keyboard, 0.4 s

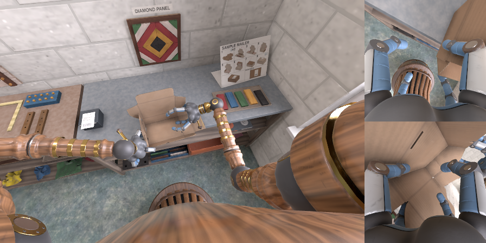R -56 801 491, -91 41 -10, -40 -91 -10, 109, tips 0 -64 178, 65 0 179, 0 65 179, -65 0 179. L -250 815 301, -7 93 37, 10 -36 93, 122, tips 0 70 179, 71 0 179, 0 -71 179, -70 0 179. Base. Camera 1694, 0 86 51, 100 0 0

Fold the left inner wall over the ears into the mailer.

R> z26 L> d1 r9 w15 i1 q1 x17 thumb 0 -8 0 index -7 0 0 middle 0 7 0 ring 2 0 0
